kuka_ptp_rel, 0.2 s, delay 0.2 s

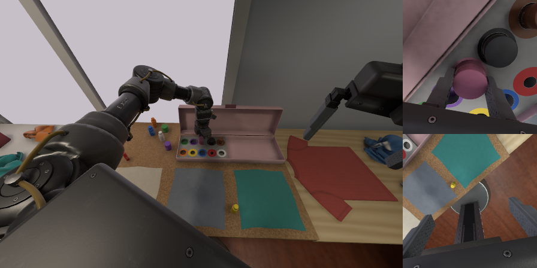R joints 161 14 -123 117 -44 56 -164, 371 -109 1280, 0 0 -100, 0 -100 0, 110. L joints 90 30 -117 80 -64 4 109, 578 297 849, 0 0 -100, -52 -85 0, 44. Torso joints 766. Base. Head 30 47. Camera 119 40 1462, 59 34 -73, 50 -87 0

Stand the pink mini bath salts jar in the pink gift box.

L: PTP_REL {A1 -0.03, A2 0.00, A3 0.07, A4 -0.05, A5 0.10, A6 0.00, A7 -0.03}
L: GRIP(59.2)
